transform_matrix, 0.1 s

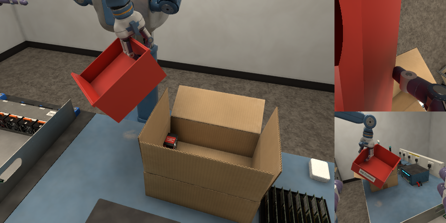R 542 -255 452, 35 93 -6, 93 -36 -3, 126, tips 0 -75 146, 12 74 147, -12 74 147. L 554 266 349, -24 21 -95, -74 60 32, 0, tips 0 10 144, 12 -4 145, -12 -4 145. Camera 1211 546 690, -75 -22 -63, -29 96 0
right matrix: 0.055 0.933 0.355 0.542 0.048 -0.357 0.933 -0.255 0.997 -0.035 -0.064 0.452; gripper: 0.126; thumb: 0.000 -0.075 0.146; index: 0.012 0.074 0.147; middle: -0.012 0.074 0.147
left matrix: -0.632 -0.735 -0.245 0.554 -0.775 0.596 0.210 0.266 -0.009 0.322 -0.947 0.349; gripper: 0.000; thumb: 0.000 0.010 0.144; index: 0.012 -0.004 0.145; middle: -0.012 -0.004 0.145

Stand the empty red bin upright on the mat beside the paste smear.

right matrix: 0.055 0.933 0.356 0.542 0.047 -0.359 0.932 -0.255 0.997 -0.034 -0.064 0.452
left matrix: -0.518 -0.840 -0.164 0.554 -0.856 0.508 0.102 0.234 -0.003 0.193 -0.981 0.299; thumb: 0.000 -0.016 0.129; index: 0.012 0.016 0.133; middle: -0.012 0.019 0.131
